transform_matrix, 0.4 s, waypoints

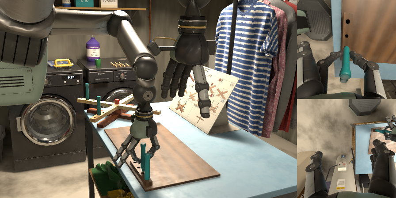R 415 -338 379, 0 0 -100, 0 100 0, 126, tips 0 -75 145, 23 74 147, 0 74 147, -23 74 147. L 432 -31 78, 0 0 -100, 100 1 0, 11, tips 0 15 144, 23 -93 137, 0 -14 146, -23 -93 137. Base. Camera 82 -922 580, 36 89 -29, 93 -37 2
right matrix: -1.000 0.000 -0.002 0.415 0.000 1.000 0.002 -0.338 0.002 0.002 -1.000 0.379; gripper: 0.126; thumb: 0.000 -0.075 0.145; index: 0.023 0.074 0.147; middle: 0.000 0.074 0.147; ring: -0.023 0.074 0.147
left matrix: -0.008 1.000 -0.001 0.432 1.000 0.008 -0.001 -0.031 -0.001 -0.001 -1.000 0.078; gripper: 0.011; thumb: 0.000 0.015 0.144; index: 0.023 -0.093 0.137; middle: 0.000 -0.014 0.146; ring: -0.023 -0.093 0.137
base: 0.000 0.000 0.000

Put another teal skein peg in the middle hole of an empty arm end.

right matrix: -1.000 0.000 -0.001 0.415 0.000 1.000 0.000 -0.337 0.001 0.000 -1.000 0.379
left matrix: -0.008 1.000 -0.009 0.466 1.000 0.008 0.004 0.045 0.004 -0.009 -1.000 0.098; gripper: 0.000; thumb: 0.000 0.005 0.141; index: 0.023 -0.088 0.139; middle: 0.000 0.003 0.139; ring: -0.023 -0.085 0.142
